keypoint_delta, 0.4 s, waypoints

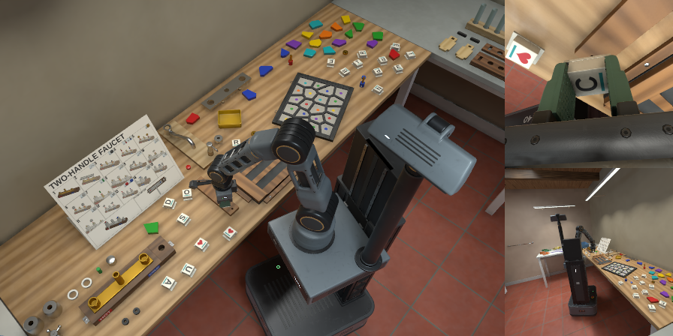R -118 1326 792, -1 100 -1, -18 0 98, 33. Base. Camera 1419, -1 82 57, 100 1 0

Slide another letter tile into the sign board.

R549499585474499516529499488 B500500500
